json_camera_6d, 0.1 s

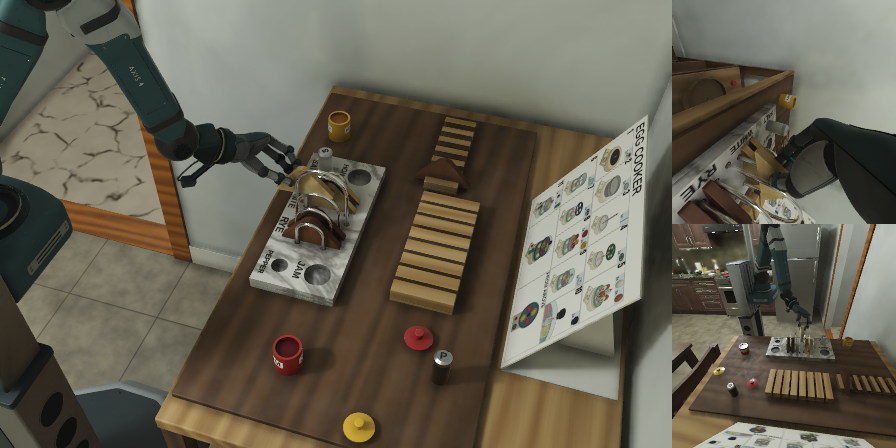R -89 -91 1374, 76 60 24, 32 -67 67, 9, tips 15 35 124, 21 59 126, 4 59 126. Base. Camera 1066, 0 -68 -73
{"arm": {"position": [-0.089, -0.091, 1.374], "rotation": [-0.567, 0.432, 0.702, 0.316, -0.672, 0.669], "gripper": 0.009, "thumb": [0.015, 0.035, 0.124], "index": [0.021, 0.059, 0.126], "middle": [0.004, 0.059, 0.126]}, "base": [0.000, 0.000, 0.000]}

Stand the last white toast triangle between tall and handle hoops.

{"arm": {"position": [-0.089, -0.073, 1.394], "rotation": [-0.567, 0.432, 0.702, 0.317, -0.672, 0.670], "gripper": 0.000, "thumb": [0.016, 0.040, 0.123], "index": [0.021, 0.056, 0.125], "middle": [0.004, 0.057, 0.125]}, "base": [0.000, 0.000, 0.000]}
